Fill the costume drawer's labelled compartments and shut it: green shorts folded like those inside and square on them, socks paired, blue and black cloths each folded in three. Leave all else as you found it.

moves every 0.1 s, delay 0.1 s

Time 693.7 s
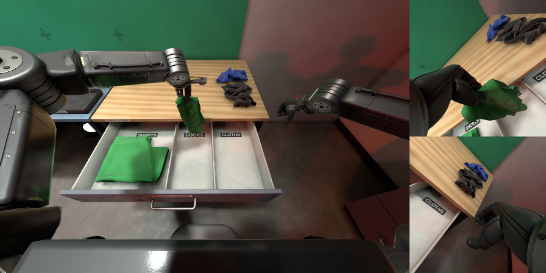C552 R579599352500600500500500600038t512514604i517565605m503565605r490565602l477567592e624545267 L483590369500600500502500400003t512472605i518457606m506456606r489461602l476460592e419535305 E500552

L499524499
L499524499
L499524499
L499524499
L499523499e504511503
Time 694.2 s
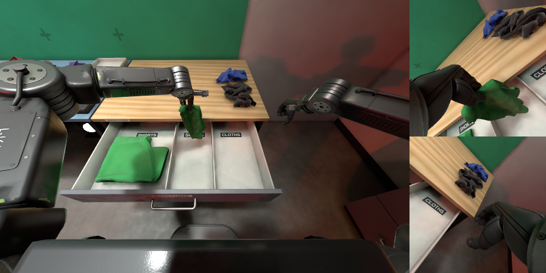C552 R579599352500600500500500600038t512514604i517565605m503565605r490565602l477567592e624545267 L484601369500600500502500400003t512472605i518457606m506456606r489461602l476460592e420541306 E500552

L499524499e505510503
L499523499
L499522499
L499515498
hold
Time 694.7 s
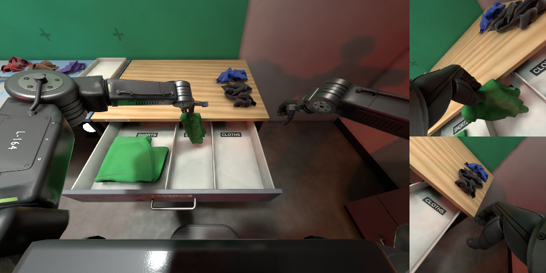C552 R579599351500600500500500600038t512514604i517565605m503565605r490565602l477567592e624545267 L484612369500600500502500400003t512472605i518457606m506456606r489461602l476460592e421545307 E500552

L499501499
hold
hold
hold
hold
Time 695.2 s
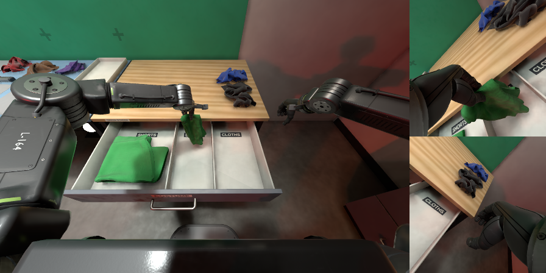C552 R579599351500600500500500600038t512514604i517565605m503565605r490565602l477567592e624545267 L484614369500600500502500400003t512472605i518457606m506456606r489461602l476460592e422547307 E500552

hold
L498499499
hold
hold
hold
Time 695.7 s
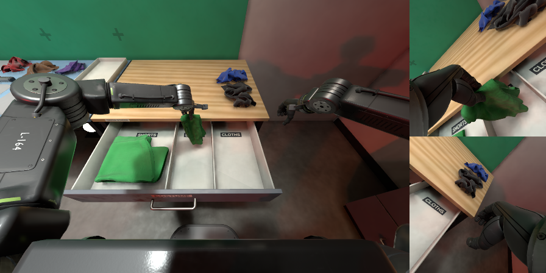C552 R579599351500600500500500600038t512514604i517565605m503565605r490565602l477567592e624545267 L484614369500600500502500400003t512472605i518457606m506456606r489461602l476460592e421547307 E500552

hold
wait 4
L499500499
L498503500
L497506502
L497507503
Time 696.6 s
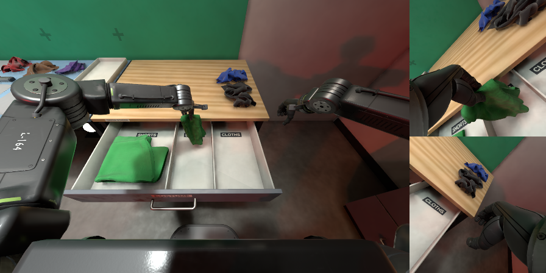C552 R579599352500600500500500600038t512514604i517565605m503565605r490565602l477567592e624545267 L483615369500600500502500400003t512472605i518457606m506456606r489461602l476460592e421547307 E500552

L497508504
L497508504
L497508503
L498507497
L499505491
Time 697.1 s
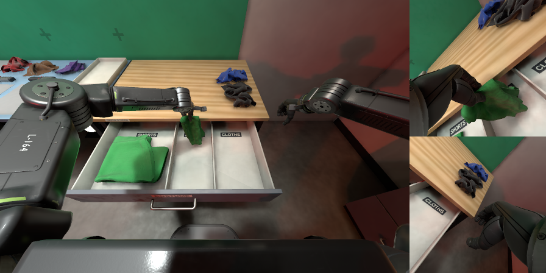C552 R579599351500600500500500600038t512514604i517565605m503565605r490565602l477567592e624545267 L482619371500600500502500400003t512472605i518457606m506456606r489461602l476460592e422549308 E500552

L499504488
L499503487
L499504487
L499504487e497500499
L499504487e500499500
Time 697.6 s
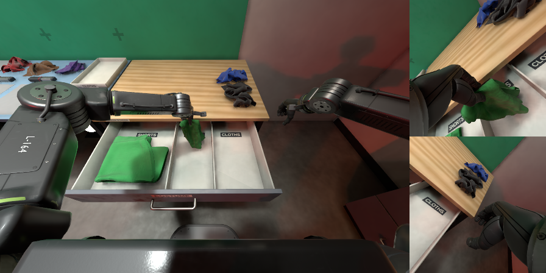C552 R579599352500600500500500600038t512514604i517565605m503565605r490565602l477567592e624545267 L483621366500600500502500400003t512472605i518457606m506456606r489461602l476460592e420551307 E500552

L499504486
L499504487
L499504487
L499507486
L500509485
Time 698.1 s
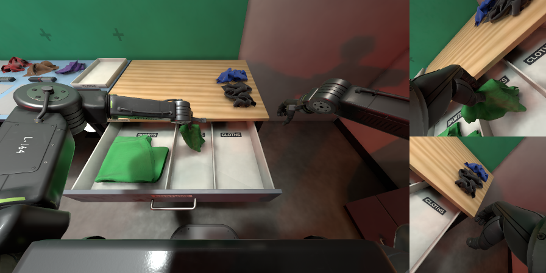C552 R579599352500600500500500600038t512514604i517565605m503565605r490565602l477567592e624545267 L482623361501600500502500400003t512472605i518457606m506456606r489461602l476460592e418551306 E500552

L500511485
L500511486
L499511486
L499511486
L499511485
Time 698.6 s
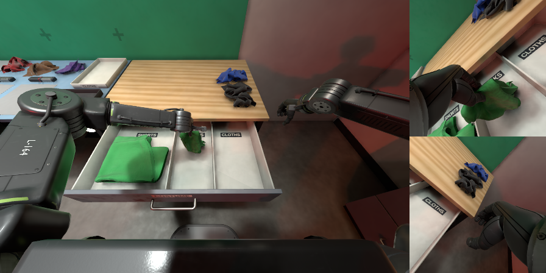C552 R579599352500600500500500600038t512514604i517565605m503565605r490565602l477567592e624545267 L483628354500600500502500400003t512472605i518457606m506456606r489461602l476460592e417554306 E500552

L500511485
L500511486e501506500
L500511486e503503501
L499507490e503502501
Le501503500
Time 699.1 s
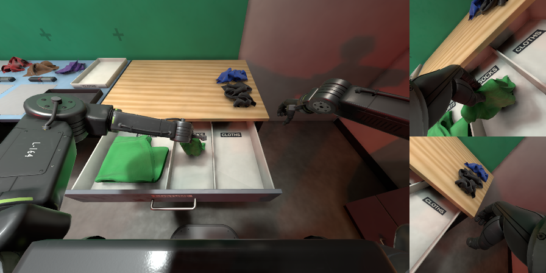C552 R579599352500600500500500600038t512514604i517565605m503565605r490565602l477567592e624545267 L483634348500600500502500400003t512472605i518457606m506456606r489461602l476460592e417557305 E500552

hold
hold
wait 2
L500504495
L499508491499500500500
L499512487
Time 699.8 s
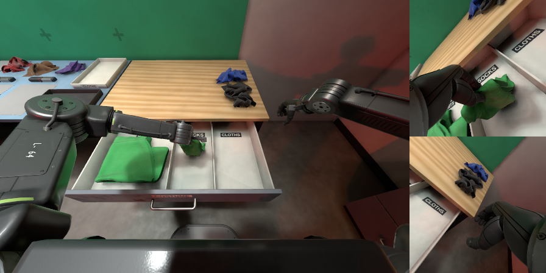C552 R579600352500600500500500600038t512514604i517565605m503565605r490565602l477567592e624545267 L483634348500600500502500400003t512472605i518457606m506456606r489461602l476460592e417558305 E500552

L499512487
L500512487499500500500
L500512487498499500500
L499512486
L499512486498500500500
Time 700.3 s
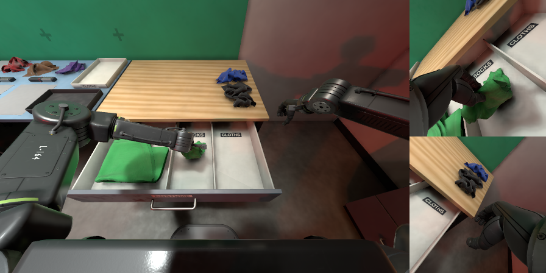C552 R579600352500600500500500600038t512514604i517565605m503565605r490565602l477567592e624545267 L483640342500600498502498400003t512472605i518457606m506456606r489461602l476460592e417561305 E500552

L499512487e502506500
L500512487499500500500
L500512487499500500500
L499512487498500500500
L499511488
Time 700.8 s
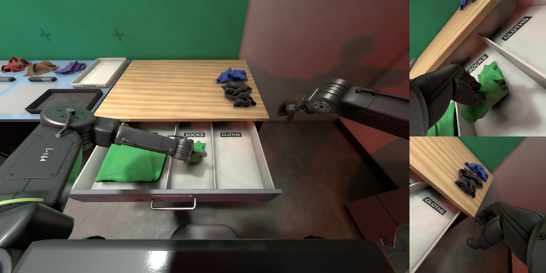C552 R579599352500600500500500600038t512514604i517565605m503565605r490565602l477567592e624545267 L483646336500600496502496400003t512472605i518457606m506456606r489461602l476460592e417565305 E500552

L499510489
L499510489499500500500
L500510489
L500510489498500500500
L500509489
